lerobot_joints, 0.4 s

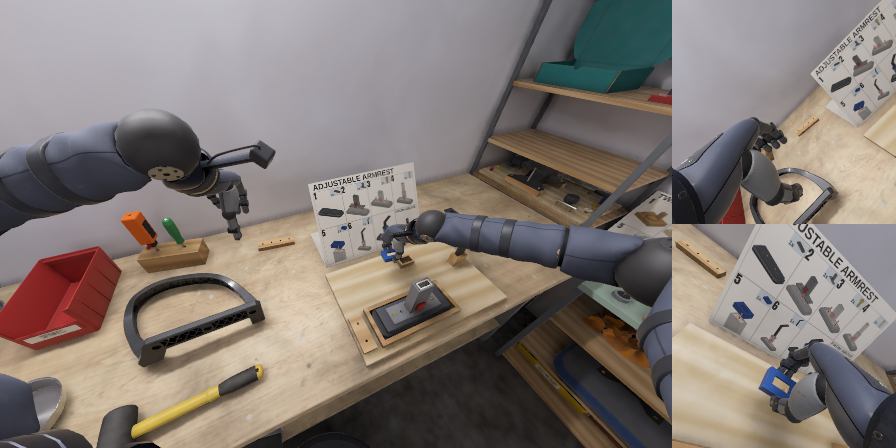R joints 88 33 -108 89 62 -43 49, 622 -102 118, -3 0 -100, 92 39 -3, 30, tips 15 24 124, 24 69 125, 7 69 125, -10 41 58, -21 40 52. L joints 106 63 -81 131 73 -99 82, 452 249 361, 0 0 -100, -95 -31 0, 64, tips 15 -7 124, 21 -86 126, 4 -86 125, -13 -87 122, -28 -89 109. Torso joints 813. Base. Head 7 41. Camera 134 11 653, 75 10 -66, 13 -99 0
{"right_j1.pos": 88.3, "right_j2.pos": 32.9, "right_j3.pos": -108.3, "right_j4.pos": 88.7, "right_j5.pos": 61.7, "right_j6.pos": -43.0, "right_j7.pos": 49.0, "right_grip.pos": 32, "right_thumb_x.pos": 15.3, "right_thumb_y.pos": 23.7, "right_thumb_z.pos": 124.3, "right_index_x.pos": 23.8, "right_index_y.pos": 69.2, "right_index_z.pos": 125.0, "right_middle_x.pos": 7.0, "right_middle_y.pos": 69.1, "right_middle_z.pos": 125.3, "right_ring_x.pos": -9.6, "right_ring_y.pos": 40.8, "right_ring_z.pos": 57.7, "right_little_x.pos": -21.3, "right_little_y.pos": 40.4, "right_little_z.pos": 52.5, "left_j1.pos": 105.9, "left_j2.pos": 62.7, "left_j3.pos": -81.0, "left_j4.pos": 130.9, "left_j5.pos": 73.4, "left_j6.pos": -99.2, "left_j7.pos": 81.7, "left_grip.pos": 67, "left_thumb_x.pos": 15.0, "left_thumb_y.pos": -7.1, "left_thumb_z.pos": 124.3, "left_index_x.pos": 20.9, "left_index_y.pos": -86.4, "left_index_z.pos": 125.9, "left_middle_x.pos": 3.7, "left_middle_y.pos": -86.2, "left_middle_z.pos": 125.5, "left_ring_x.pos": -12.5, "left_ring_y.pos": -86.5, "left_ring_z.pos": 121.9, "left_little_x.pos": -28.0, "left_little_y.pos": -89.1, "left_little_z.pos": 109.3, "t1.pos": 813.2, "forward.pos": 0.0, "left.pos": 0.0, "turn_left.pos": 0.0, "pan.pos": 7.4, "tilt.pos": 41.2}

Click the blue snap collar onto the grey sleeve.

{"right_j1.pos": 95.9, "right_j2.pos": 42.9, "right_j3.pos": -108.3, "right_j4.pos": 102.8, "right_j5.pos": 69.9, "right_j6.pos": -48.5, "right_j7.pos": 44.2, "right_grip.pos": 16, "right_thumb_x.pos": 17.9, "right_thumb_y.pos": 51.6, "right_thumb_z.pos": 115.4, "right_index_x.pos": 22.2, "right_index_y.pos": 57.0, "right_index_z.pos": 121.9, "right_middle_x.pos": 5.6, "right_middle_y.pos": 55.2, "right_middle_z.pos": 120.3, "right_ring_x.pos": -10.4, "right_ring_y.pos": 42.6, "right_ring_z.pos": 55.7, "right_little_x.pos": -21.5, "right_little_y.pos": 41.8, "right_little_z.pos": 51.1, "left_j1.pos": 105.8, "left_j2.pos": 62.7, "left_j3.pos": -80.2, "left_j4.pos": 130.5, "left_j5.pos": 73.7, "left_j6.pos": -99.6, "left_j7.pos": 81.2, "left_grip.pos": 67, "left_thumb_x.pos": 15.0, "left_thumb_y.pos": -7.2, "left_thumb_z.pos": 124.3, "left_index_x.pos": 20.9, "left_index_y.pos": -87.3, "left_index_z.pos": 125.8, "left_middle_x.pos": 3.7, "left_middle_y.pos": -86.4, "left_middle_z.pos": 125.5, "left_ring_x.pos": -12.5, "left_ring_y.pos": -86.7, "left_ring_z.pos": 121.9, "left_little_x.pos": -28.0, "left_little_y.pos": -89.1, "left_little_z.pos": 109.3, "t1.pos": 808.0, "forward.pos": -0.1, "left.pos": 0.0, "turn_left.pos": 0.0, "pan.pos": 7.5, "tilt.pos": 41.2}
